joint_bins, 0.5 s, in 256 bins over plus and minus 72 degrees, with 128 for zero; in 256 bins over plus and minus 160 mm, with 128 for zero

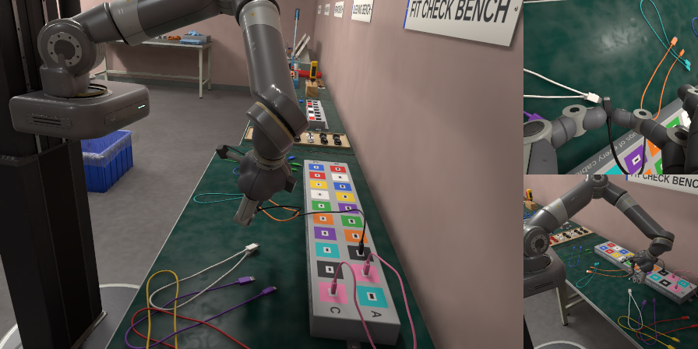R joints -21 64 -57 102 -80 -105 68, 517 -59 875, -21 47 -86, 24 88 42, 5, tips 0 -18 159, 30 95 176, 0 11 161, -30 102 174. Torso joints 786. Base. Camera 689 -799 1280, -20 90 -39, 97 24 6

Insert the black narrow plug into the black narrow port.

117 121 111 153 163 155 58 0 128 130 127 128 127 129 128 124 126 128 128 128 127 128 128 128
